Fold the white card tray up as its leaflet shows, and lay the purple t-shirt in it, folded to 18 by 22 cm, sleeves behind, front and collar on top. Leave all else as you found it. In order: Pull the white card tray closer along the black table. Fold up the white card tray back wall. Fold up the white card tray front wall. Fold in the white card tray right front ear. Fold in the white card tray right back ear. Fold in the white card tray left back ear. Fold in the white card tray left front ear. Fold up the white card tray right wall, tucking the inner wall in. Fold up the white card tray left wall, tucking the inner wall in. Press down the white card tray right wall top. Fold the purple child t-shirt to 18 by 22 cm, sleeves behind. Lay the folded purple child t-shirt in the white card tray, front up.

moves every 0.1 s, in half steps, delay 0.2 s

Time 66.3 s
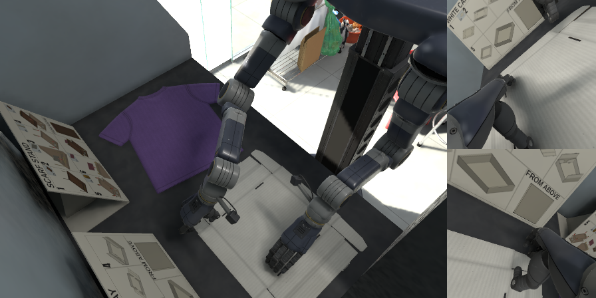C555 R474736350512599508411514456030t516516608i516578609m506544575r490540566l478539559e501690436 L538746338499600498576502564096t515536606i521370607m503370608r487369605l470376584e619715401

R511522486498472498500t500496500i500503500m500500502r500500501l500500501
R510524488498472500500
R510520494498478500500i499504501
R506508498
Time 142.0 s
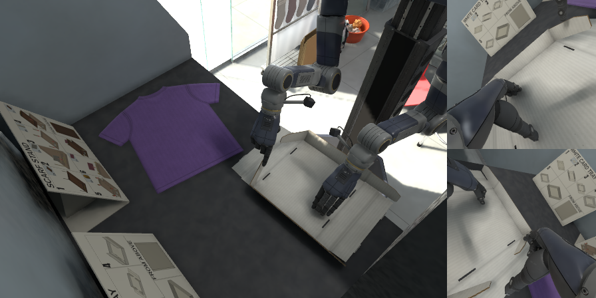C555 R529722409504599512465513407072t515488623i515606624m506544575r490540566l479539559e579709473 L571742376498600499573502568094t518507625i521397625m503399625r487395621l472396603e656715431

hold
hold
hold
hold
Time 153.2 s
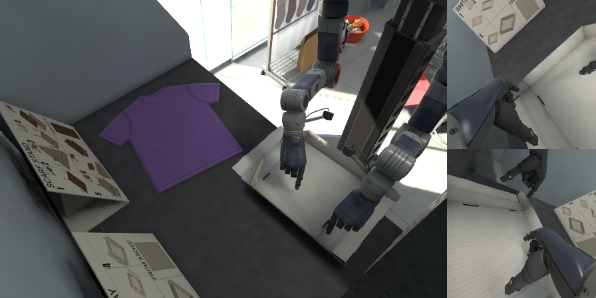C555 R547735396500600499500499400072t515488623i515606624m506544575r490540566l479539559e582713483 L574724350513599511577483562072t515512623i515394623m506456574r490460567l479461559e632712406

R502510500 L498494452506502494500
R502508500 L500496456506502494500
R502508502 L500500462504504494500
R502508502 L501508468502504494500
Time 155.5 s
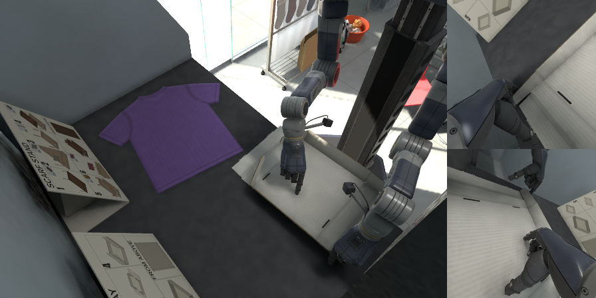C555 R548742395500600499499499400073t515486622i515606623m506544575r490540566l479539559e582714486 L575736332522596517577472557072t515512623i515394623m506456574r490460566l479461559e627707395

Rt501504501
hold
R500518506t501505501
hold
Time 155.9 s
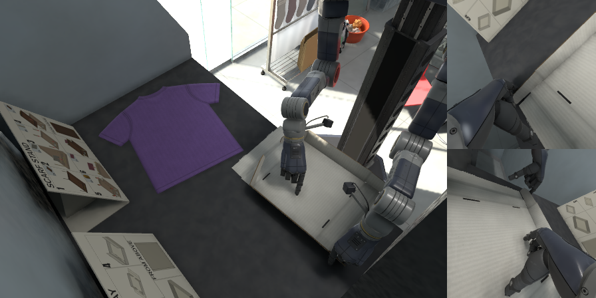C555 R548742395500600499499499400074t515486622i515606624m506544575r490540566l479539559e582713485 L575736332522596517577472557072t515512623i515394623m506456574r490460566l479461559e627707395

Rt501506502i500499500
hold
Rt501506501
Rt501507501
Ri501497501
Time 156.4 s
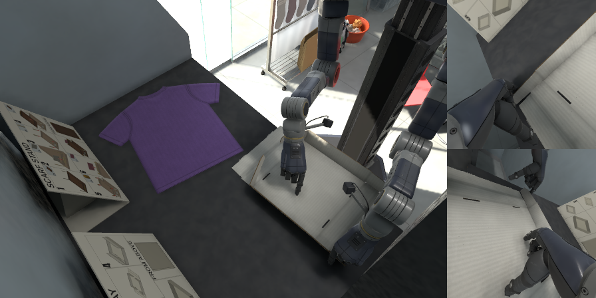C555 R548743395500600499499499400074t515486622i515606623m506544575r490540566l479539559e582713485 L575736332522596517577472557072t515512623i515394623m506456574r490460566l479461559e627707395

Rt501506501i501495501
R500516502i501493502
Rt501506502i500491503
Ri500489504
Ri500488503
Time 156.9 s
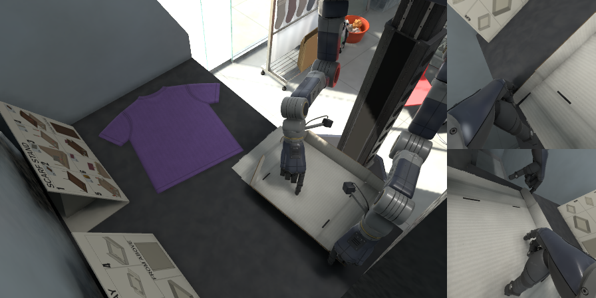C555 R548742395500600500499500400074t515486622i516606623m506544575r490540566l479539559e582713485 L575736332522596517577472557072t515512623i515394623m506456574r490460566l479461559e627707395

Ri501488503
Rt501507502i501488503
Ri501488503
hold
Rt500507501
hold
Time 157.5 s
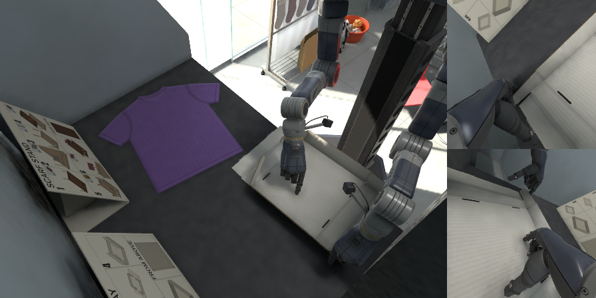C555 R548742394500600498499498400073t515485622i515603624m506544575r490540566l479539559e582714485 L575736332522596517577472557072t515512623i515394623m506456574r490460566l479461559e627707395

hold
Ri500488503
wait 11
Rt499506501i501489502
L504498506
L514494511
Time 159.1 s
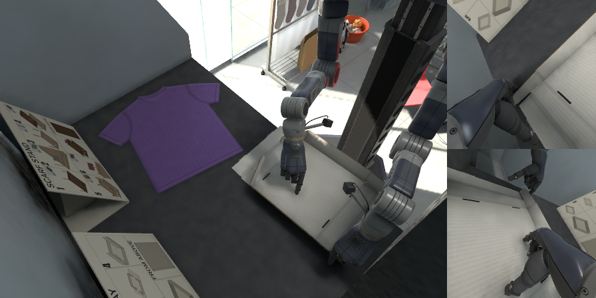C555 R548742394500600499500499400071t515486622i515602625m506544575r490540566l479539559e582713485 L575736332522596517577472557072t515512623i515394623m506456574r490460566l479461559e627707395

L525488521500502500500
L535484531500506500500
L536482541500510500500
L530482549502512500500i500501501
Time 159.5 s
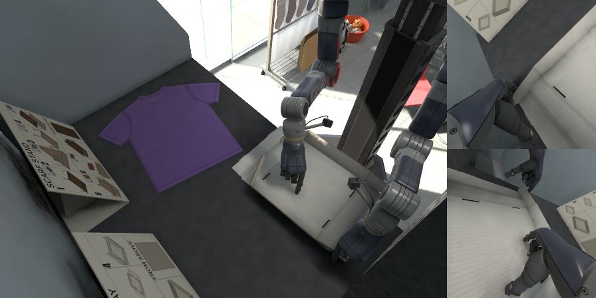C555 R548742394500600498499498400071t515487622i515602625m506544575r490540566l479539559e582713485 L579734336522596516578472556072t515512623i515394623m506456574r490460566l479461559e629708397

L520484553502510500500
L508486554500510500500
L496488554500510498500i501501500
L484490553502510498500
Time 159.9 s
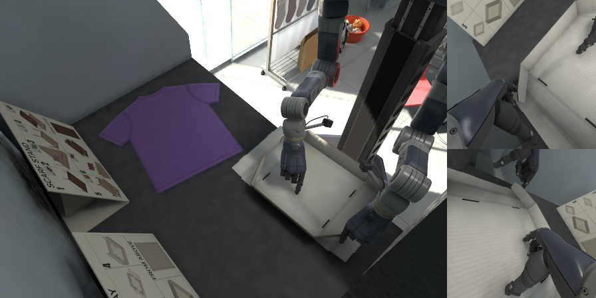C555 R548742394500600498499498400071t515487622i515602625m506544575r490540566l479539559e582713485 L585731346523596515582473550071t515512623i515395624m506456574r490460566l479461559e633712403

Rt500505501 L476494549502510500500
L468498543500512500500i500496499
L463500535500512500500i500494498
L461502524502510500500i500494498
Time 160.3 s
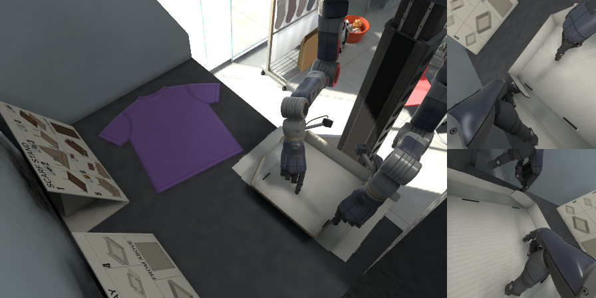C555 R548742394500600498499498400071t515487622i515602625m506544575r490540566l479539559e582713485 L581729357525596513586472543069t515512623i516399625m506456574r490460566l479461559e635713407

L461504516500510500500
L460506510500510500500i500497499
L468506505500508502500
L484502503
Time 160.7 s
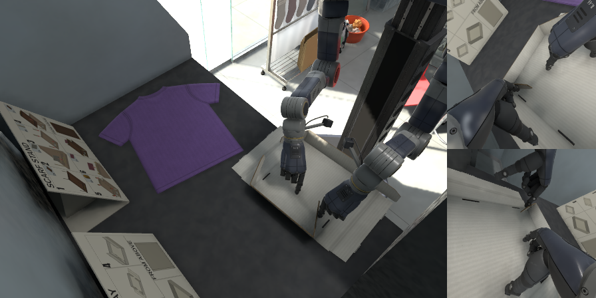C555 R548742394500600498499498400071t515487622i515602625m506544575r490540566l479539559e582713485 L573730362526596511589472535072t515512623i515393623m506456574r490460566l479461559e633713407

hold
L500500500500500500500i500501500
hold
hold
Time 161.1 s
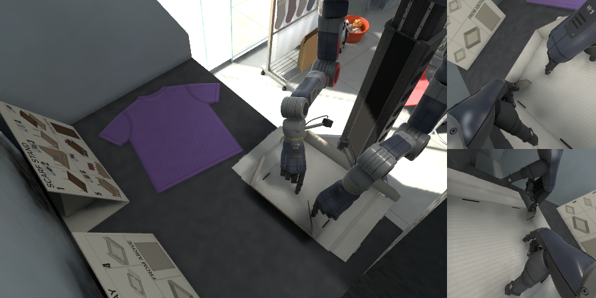C555 R548742394500600498499498400070t515487622i515601625m506544575r490540566l479539559e582713485 L570730362526596510590473533072t515512623i515393623m506456574r490460566l479461559e631712406

hold
hold
hold
Li500500501
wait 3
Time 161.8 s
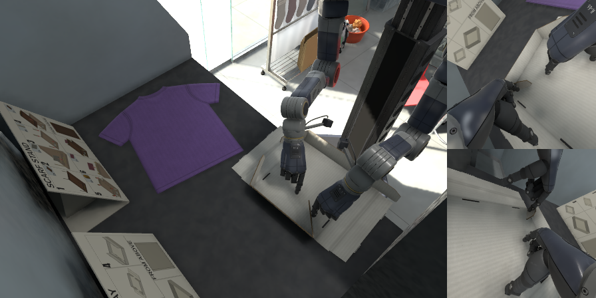C555 R548742394500600498499498400070t515487622i515601625m506544575r490540566l479539559e582713485 L570730362526596510590472533072t515512623i515394623m506456574r490460566l479461559e631712406

hold
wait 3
L500498500
Le492500504
hold
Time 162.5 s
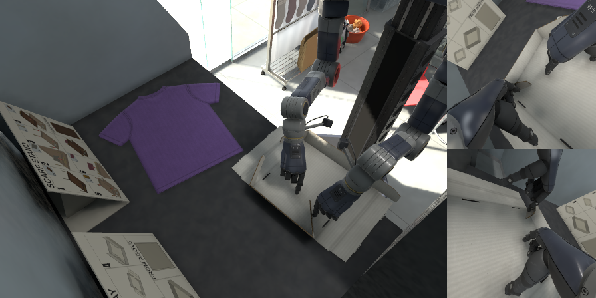C555 R548742394500600498499498400070t515487622i515601625m506544575r490540566l479539559e582713485 L570730362526596510590472533071t515512623i515396624m506456574r490460566l479461559e631712406

L504498500e488500512
L526492493
L547484484
L555480470500498500500
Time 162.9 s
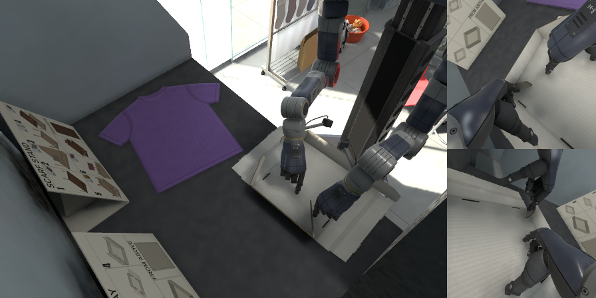C555 R548742394500600498499498400070t515487622i515601625m506544575r490540566l479539559e582713485 L570730362526596510590472533071t515512623i515396624m506456574r490460566l479461559e629712407

L549480464500496502500
L539476466496490506500
L531474475494484510500
L524478491493480514500
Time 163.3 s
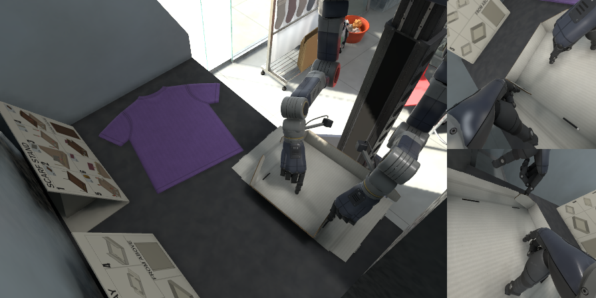C555 R548742394500600498499498400070t515487622i515601625m506544575r490540566l479539559e582713485 L582725355524597511590474536071t515512623i515396624m506456574r490460566l479461559e631712406

L518482505489480518500
L513484514487482521500
L515486515487482521500
L531492523487482519500
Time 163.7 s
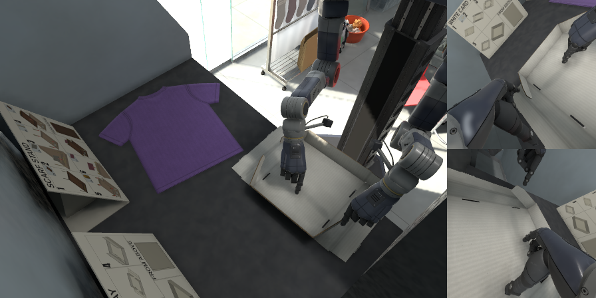C555 R548742394500600498499498400070t515487622i515601625m506544575r490540566l479539559e582713485 L586721353512599507587486548071t515512623i515396624m506456574r490460566l479461559e635714410

L547498530487482517500
L557502536489482514500
L559504536489482514500
L557504536486482513500
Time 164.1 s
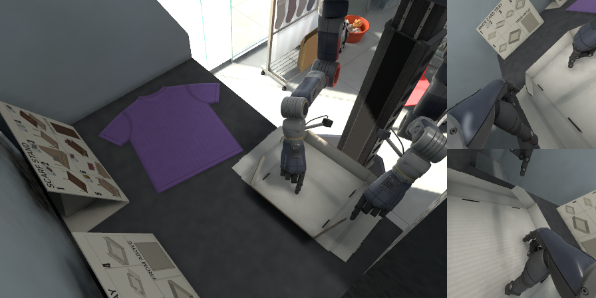C555 R548742394500600498499498400070t515487622i515601625m506544575r490540566l479539559e582713485 L592719357497600497580504560071t515512623i515396624m506456574r490460566l479461559e646716425

L557504536486482513500
L558504538489484514500
L555508536488484512500
L539526528488486510500
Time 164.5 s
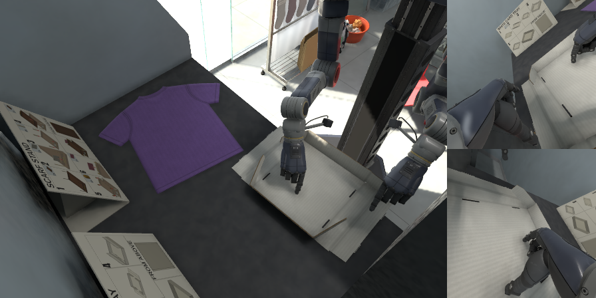C555 R548742394500600498499498400070t515487622i515601625m506544575r490540566l479539559e582713485 L605720365488598486569518570071t515512623i515396624m506456574r490460566l479461559e663710448

L523548519488490508500e547430568
L512560512492494506500e537454535
L506560504496496502500e522478511
L502538500e508492502
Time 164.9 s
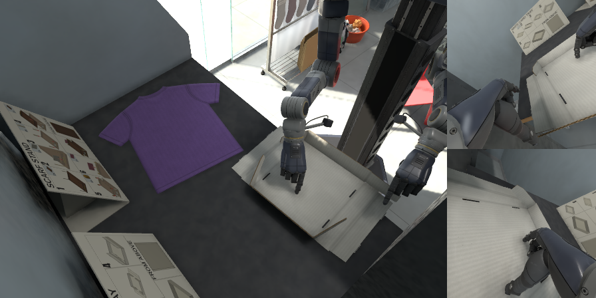C555 R548742395500600498499498400070t515488622i515601625m506544575r490540566l479539559e582713485 L614725371481595476560530574071t515512623i515396624m506456574r490460566l479461559e675694469

L498512500e502498500
hold
Rt501504501
hold
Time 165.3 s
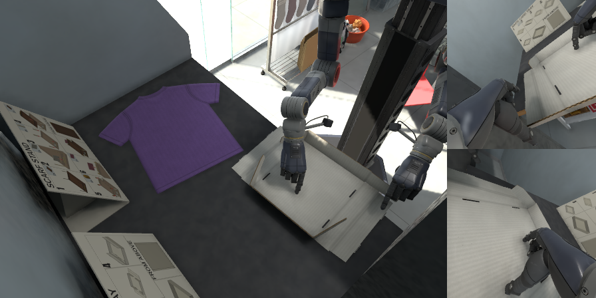C555 R548742395500600498499498400070t515488622i515601625m506544575r490540566l479539559e582713485 L615734371481595474558532575071t515512623i515396624m506456574r490460566l479461559e678691470

hold
hold
L498500498
Rt501505501
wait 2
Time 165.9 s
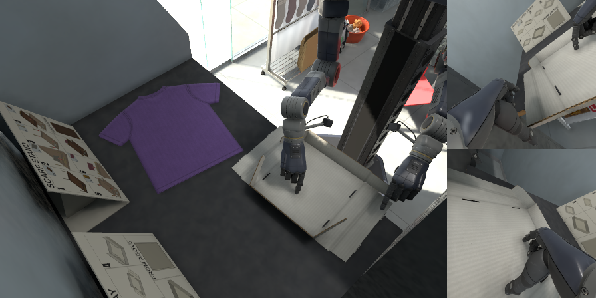C555 R548742395500600498499498400070t515488622i515601625m506544575r490540566l479539559e582713485 L614734371481595474558532575071t515512623i515396624m506456574r490460566l479461559e678691470

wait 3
L492496488
L481490475500502500500
L465488467500508500500
L453486468500516500500
L445484474500520500500
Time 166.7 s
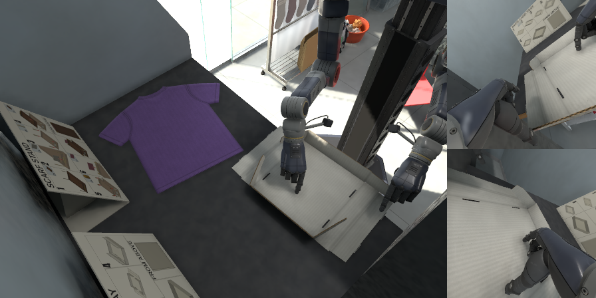C555 R548742395500600498499498400069t515488622i515601625m506544575r490540566l479539559e582713485 L612733368481595474559532574071t515512623i515396624m506456574r490460566l479461559e676695467

L439484484500520502500
L438486496500518500500
L436488509500518500500
L437490519500520500500
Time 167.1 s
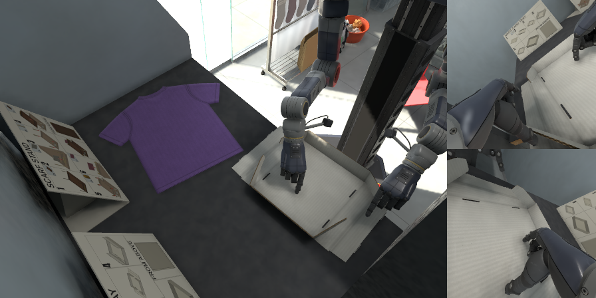C555 R548742395500600498499498400069t515488622i515601625m506544575r490540566l479539559e582713485 L601729363477595478568532566071t515513623i515396624m506456574r490460566l479461559e671705454

L441494528500520500500
L447496538500518502500
L454498546500518502500
L466502547502520500500
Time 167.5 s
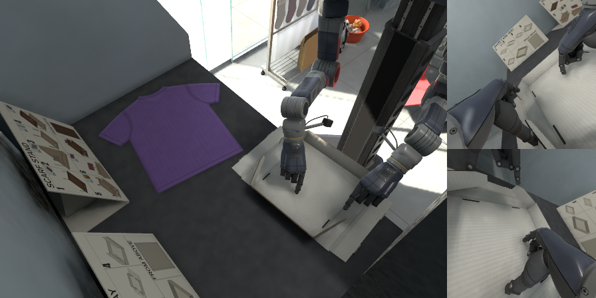C555 R548742395500600498499498400069t515488622i515601625m506544575r490540566l479539559e582713485 L587727367474595481577532555071t515513623i515396624m506456574r490460566l479461559e667710446

L474504549502520500500
L480504549500520502500
L488504545500518502500
L493502526500510500500
